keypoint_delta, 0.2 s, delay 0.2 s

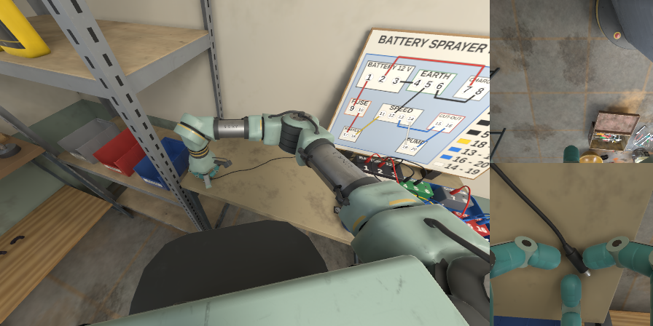R -139 521 353, 1 100 0, -69 1 -73, 21, tips 0 -19 133, 17 10 133, -16 9 133. L -409 204 49, 0 100 0, 98 0 17, 142, tips 0 82 147, 71 -41 147, -71 -41 147. Base. Head -10 50. Camera 529, 0 77 64, 100 0 0

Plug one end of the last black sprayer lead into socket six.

R578467537544492496533503510t500500500i500500500m500500500 L500500500500500500500500500 B500500500
